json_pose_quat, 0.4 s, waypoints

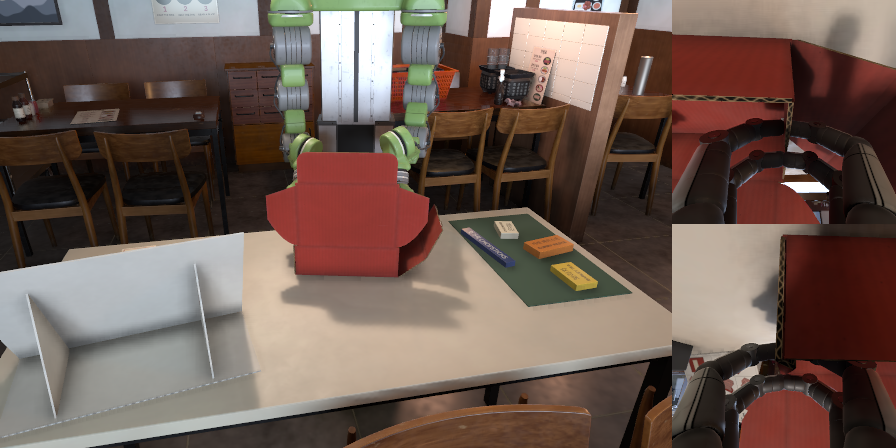R 557 -137 67, 78 -1 -63, -2 100 -4, 4, tips 19 -9 131, 18 11 130, -18 4 130, -18 -6 130. L 561 106 48, 50 0 -87, 1 100 0, 0, tips 18 8 130, 18 -6 130, -18 -6 128, -18 5 128. Base. Camera 1633 4 622, -90 -4 -44, -4 100 -1
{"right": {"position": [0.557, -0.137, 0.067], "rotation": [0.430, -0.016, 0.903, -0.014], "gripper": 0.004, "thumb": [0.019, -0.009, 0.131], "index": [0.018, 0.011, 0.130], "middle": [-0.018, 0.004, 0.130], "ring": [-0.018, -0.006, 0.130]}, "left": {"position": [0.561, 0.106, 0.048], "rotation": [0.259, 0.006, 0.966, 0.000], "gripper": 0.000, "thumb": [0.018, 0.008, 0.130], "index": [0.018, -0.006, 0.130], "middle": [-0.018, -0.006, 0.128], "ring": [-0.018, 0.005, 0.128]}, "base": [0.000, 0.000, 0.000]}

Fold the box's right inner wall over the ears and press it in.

{"right": {"position": [0.558, -0.137, 0.051], "rotation": [0.262, 0.006, 0.965, -0.003], "gripper": 0.012, "thumb": [0.019, -0.013, 0.131], "index": [0.018, 0.015, 0.130], "middle": [-0.018, 0.006, 0.129], "ring": [-0.018, -0.010, 0.128]}, "left": {"position": [0.561, 0.107, 0.037], "rotation": [0.252, 0.007, 0.968, 0.000], "thumb": [0.018, -0.001, 0.124], "index": [0.018, 0.008, 0.122], "middle": [-0.018, 0.007, 0.122], "ring": [-0.018, -0.007, 0.122]}}
